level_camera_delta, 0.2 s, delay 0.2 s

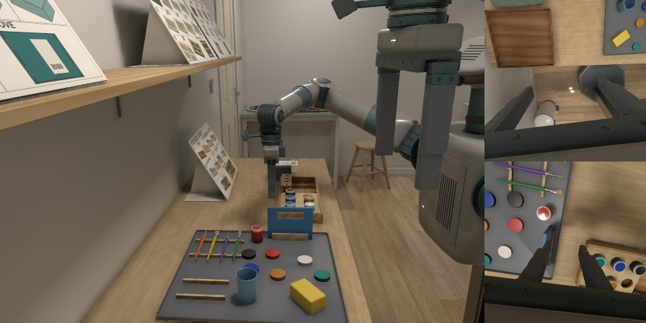R 84 469 1158, 1 100 1, 7 -1 100, 53. L 206 151 462, 0 100 0, 2 0 100, 128. Base. Camera 627, -1 30 95, 100 4 0

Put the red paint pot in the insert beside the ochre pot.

R444546439499499501500 L500500499 B500500500
